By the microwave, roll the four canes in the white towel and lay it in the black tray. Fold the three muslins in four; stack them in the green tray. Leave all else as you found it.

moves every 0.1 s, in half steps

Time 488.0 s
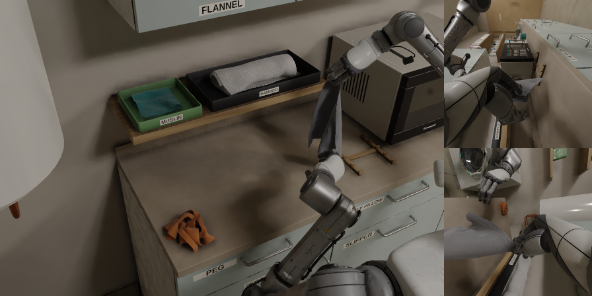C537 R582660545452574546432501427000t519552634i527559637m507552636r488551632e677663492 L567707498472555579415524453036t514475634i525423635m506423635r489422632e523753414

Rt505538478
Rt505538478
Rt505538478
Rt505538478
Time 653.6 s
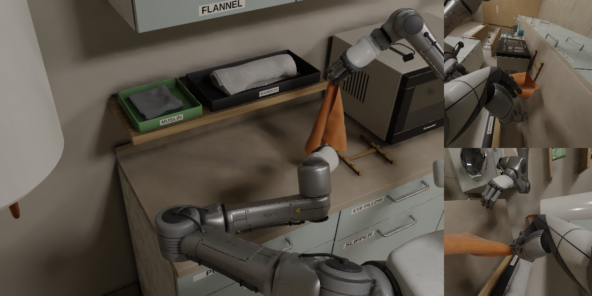C537 R583660545453577544432501427000t518548633i527554636m508553637r488551632e673665492 L563706500471566569418521446039t514477634i525421635m506422635r488421631e476692424

Rt505536479
Rt505536479
Rt505536479
Rt505536479
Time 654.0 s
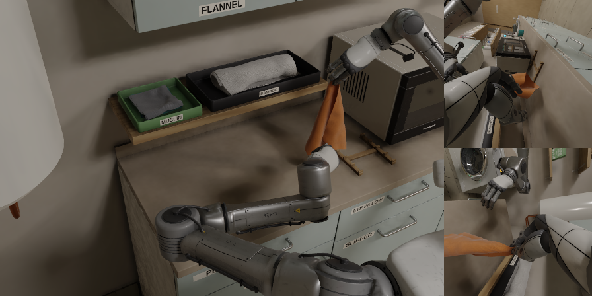C537 R583660545453577544432501427000t518548633i527554636m508553637r488551632e673665492 L563706500471566569418521446039t514477634i525421635m506422635r488421631e476692424

Rt505536479
Rt505536479
Rt505536479
Rt505536479
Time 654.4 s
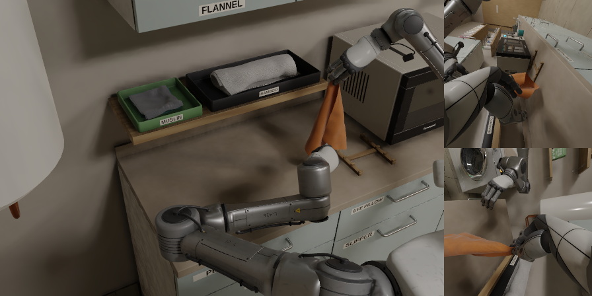C537 R583660545453577544432501427000t518548633i527554636m508553637r488551632e673665492 L563706500471566569418521446039t514477634i525421635m506422635r488421631e476692424

Rt505536479
Rt505536479
Rt505536479
Rt505536479
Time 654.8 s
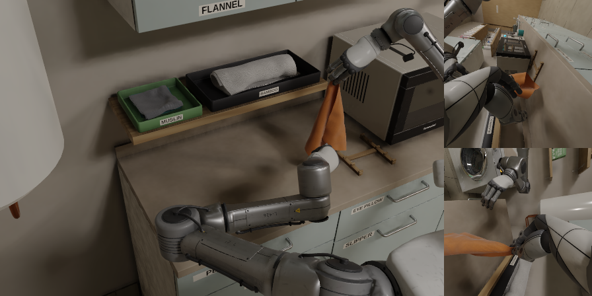C537 R583660545453577544432501427000t518548633i527554636m508553637r488551632e673665492 L563706500471566569418521446039t514477634i525421635m506422635r488421631e476692424

Rt505536479
Rt505536479
Rt505536479
Rt505536479
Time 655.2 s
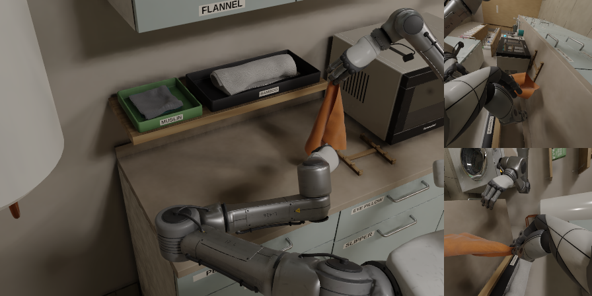C537 R583660545453577544432501427000t518548633i527554636m508553637r488551632e673665492 L563706500471566569418521446039t514477634i525421635m506422635r488421631e476692424

Rt505536479
Rt505536479
Rt505536479
Rt505536479
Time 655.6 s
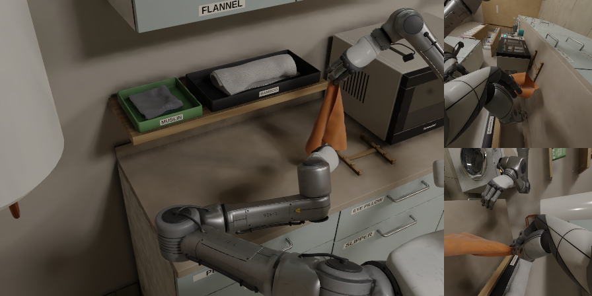C537 R583660545453577544432501427000t518548633i527554636m508553637r488551632e673665492 L563706500471566569418521446039t514477634i525421635m506422635r488421631e476692424

Rt505536479
Rt505536479
Rt505536479
Rt505536479
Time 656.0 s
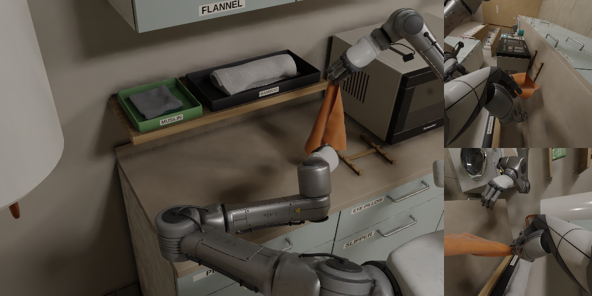C537 R583660545453577544432501427000t518548633i527554636m508553637r488551632e673665492 L563706500471566569418521446039t514477634i525421635m506422635r488421631e476692424

Rt505536479
Rt505536479
Rt505536479
Rt505536479 Le494478500
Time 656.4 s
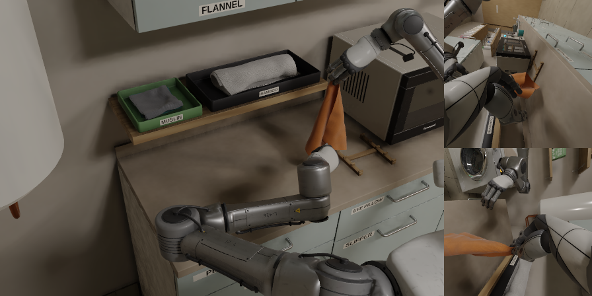C537 R583660545453577544432501427000t518548633i527554636m508553637r488551632e673665492 L563706500471566569418521446039t514477634i525421635m506422635r488421631e476692424

Rt505536479 Le492448504
Rt505536479 Le489432503
Rt505536479 Le494432504
Rt505536479 Le497450503
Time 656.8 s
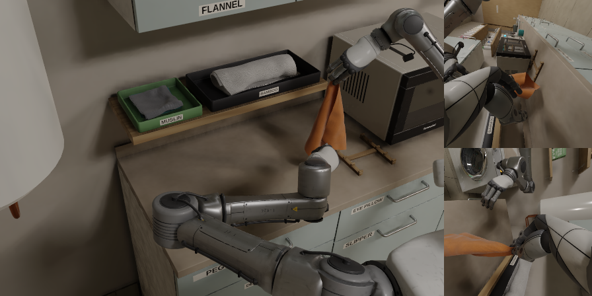C537 R583660545453577544432501427000t518548633i527554636m508553637r488551632e673665492 L563706500471566570418521446039t514477634i525421635m506422635r488421631e474680425

R504496495t505536479 L501498496503502499500
R504492493500498500500t505536479 L502496494506502496500
R503488490500496500500t505536479 L502494492511502493500
R504486487500494500500t505536479 L503492490514504490500
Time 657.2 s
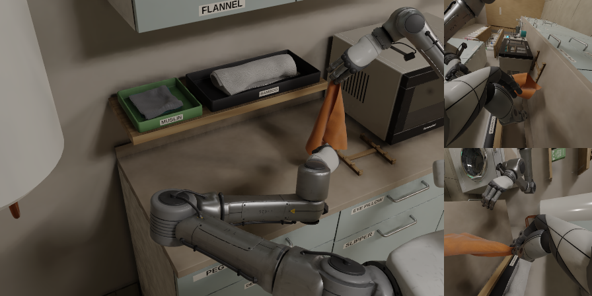C537 R583659545453577544432500426000t518548633i527554636m508553637r488551632e673665492 L564705500473563573418525448039t514477634i525421635m506422635r488421631e473680423

R507484483500494500500t505536479 L503494490516506488500
R508480482500494500500t505536479 L505492491519506487500e488540473
R509478480500492500500t505536479 L506492489521504486500
R509474478500490500500t505536479 L506492489524506485500
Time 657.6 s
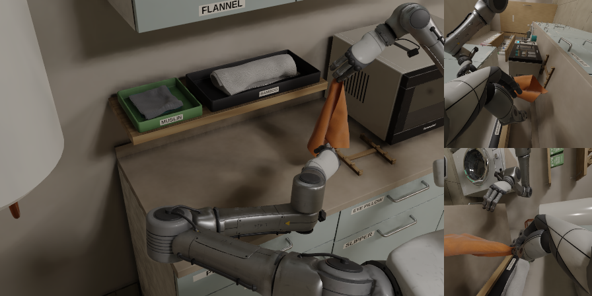C537 R584656542451577542435500424000t518548633i527554636m508553637r488551632e674663492 L565704499481557580419537455039t514477634i525421635m506422635r488421631e471688418

R509474478500490500500t505536479 L506494487524506483500
R510472476500490500500t505536479 L508492488526506483500
R512470475500488500500t505536479 L508492488526506483500
R512468475500488500500t505536479 L508494488526508483500
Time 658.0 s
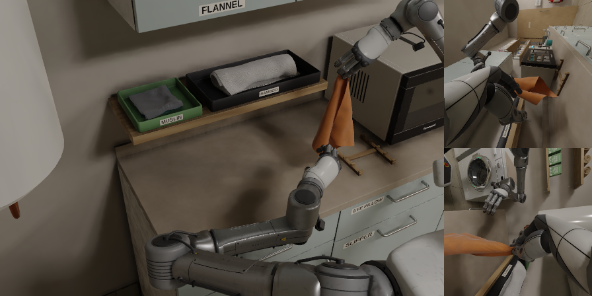C537 R586650537448577538442500419000t518548633i527554636m508553637r488551632e674660492 L566701497491542590423555467039t514477634i525421635m506422635r488421631e471702411

R513468473500488500500t505536479 L508494488526508483500
R511468472500488500500t505536479 L510496488524506483500e518578464
R513468473500488500500t505536479 L509498490522506484500e524574466
R513468473500488500500t505536479 L511498491521506486500e527576467
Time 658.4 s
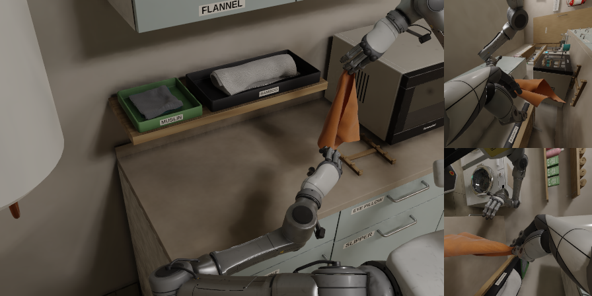C537 R588643531445577533449500414000t518548633i527554636m508553637r488551632e674656491 L568700495500526596429568481039t514477634i525421635m506422635r488421631e474717403

R513466473500488500500t505536479 L513500492523506486500e536578467
R513468473500488500500t505536479 L516500490523504486500e541578469
R513468473500488500500t505536479 L518500491523504486500
R511470472500488500500t505536479 L521500492523504486500
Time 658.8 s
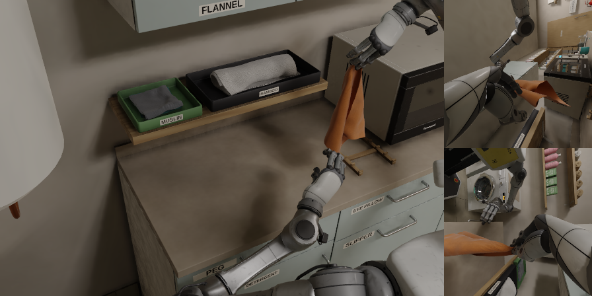C537 R590638527442576529455501410000t518548633i527554636m508553637r488551632e674653491 L571700493505512599435576494039t514477634i525421635m506422635r488421631e482733396

R510472474500488500500t505536479 L525502495523504486500
R509474478500490500500t505536479 L528502497523506486500
R509474480500492500500t505536479 L531500495524506485500
R509476480500492500500t505536479 L533500494524506485500
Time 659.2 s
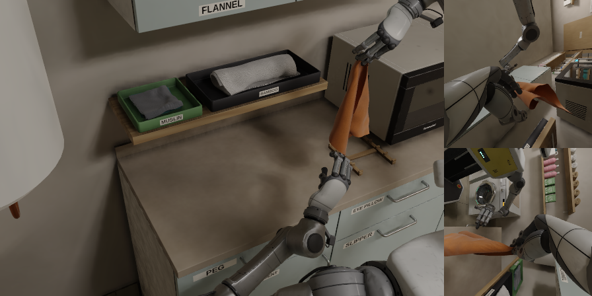C537 R592631521440576524463501407000t518548633i527554636m508553637r488551632e673649490 L577700493508493599445582511039t514477634i525421635m506422635r488421631e489740397

R508480482501492498500t505536479 L533502494523506486500
R507482483501492498500t505536479e497480495 L533500496523506486500
R505484485500494500500t505536479e504480495 L533500496521506486500
R506488489t505536479e506484496 L533500496521506488500
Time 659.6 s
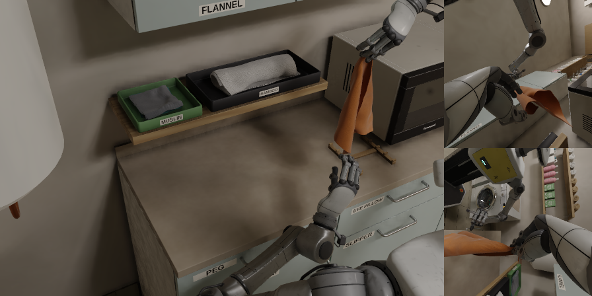C537 R594628519440577522467501406000t518548633i527554636m507553637r488551632e674646489 L583700492510477597453584525039t514477634i525421635m506422635r488421631e493741404

R504492493500498500500t505536479e504486495 L531500495518504489500
R502494494t505536479e501488496 L528500498518504491500
R502496494500498500500t505536479 L526500498516504490500
Rt505536479 L521500498513502492500
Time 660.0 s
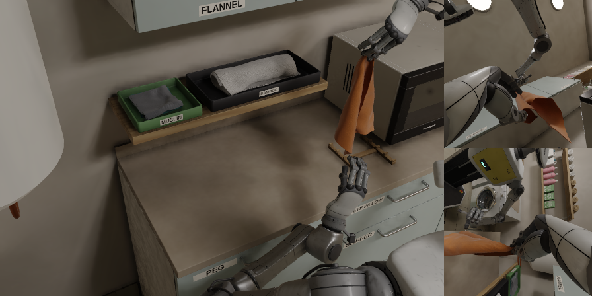C537 R594627518439577521469501405000t518548633i527554636m507553637r488551632e675643488 L589699492511462592461583540039t514477634i525421635m506422635r488421631e500743410

Rt505536479 L520498498511502493500
Rt505536479 L513500498508502496500
Rt505536479 L509500497505502497500
Rt505536479 L505500497503500499500
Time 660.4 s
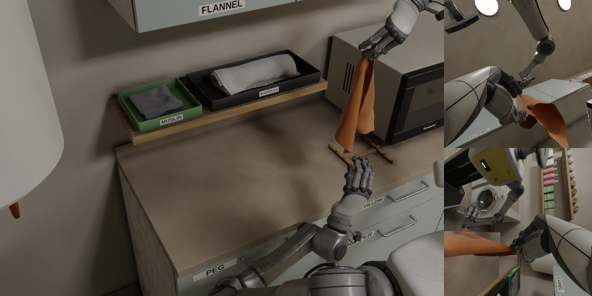C537 R594627518439577520469501405000t518548633i527554636m507553637r488551632e675643488 L592699492511456589465582545039t514477634i525421635m506422635r488421631e504744413

Rt505536479
Rt505536479
Rt505536479
Rt505536479
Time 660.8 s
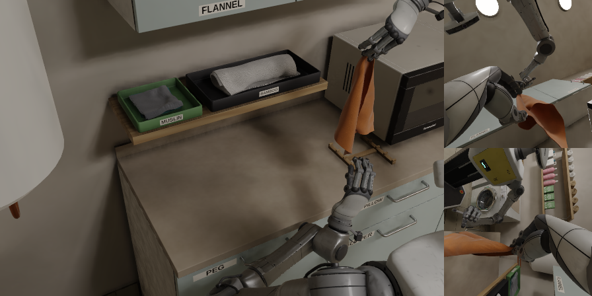C537 R594627518439577520469501405000t518548633i527554636m507553637r488551632e675644488 L593699491511455589465582545039t514477634i525421635m506422635r488421631e504744413

Rt505536479
Rt505536479
R497498495t505536479 L499498497
Rt505536479
Rt505536479
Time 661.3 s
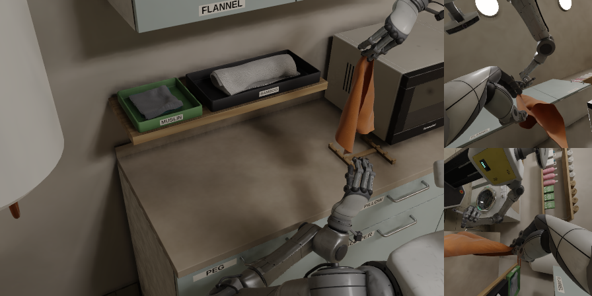C537 R594627517439577520469501405000t518548633i527554636m507553637r488551632e675644489 L593699491511455589465582545039t514477634i525421635m506422635r488421631e504744413

Rt505536479
Rt505536479
Rt505536479
Rt505536479
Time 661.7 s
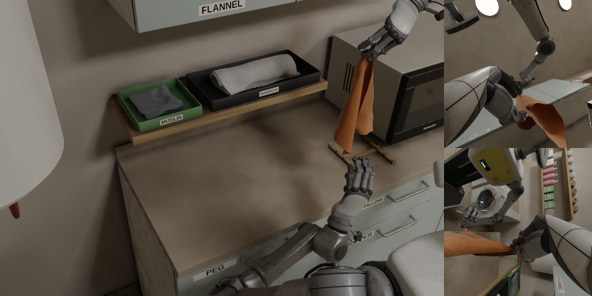C537 R594627517439577520469501405000t518548633i527554636m507553637r488551632e675644489 L593699491511455589465582545039t514477634i525421635m506422635r488421631e504744413

Rt505536479
Rt505536479
Rt505536479
Rt505536479
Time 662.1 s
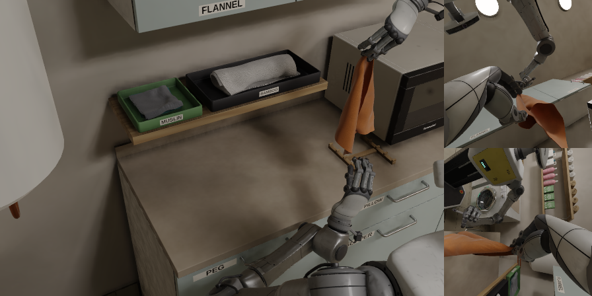C537 R594627517439577520469501405000t518548633i527554636m507553637r488551632e675644489 L593699491511455589465582545039t514477634i525421635m506422635r488421631e504744413

Rt505536479
Rt505536479
Rt505536479
Rt505536479
Rt505536479
Rt505536479 Lt499504501i500495502m500498501r500501500
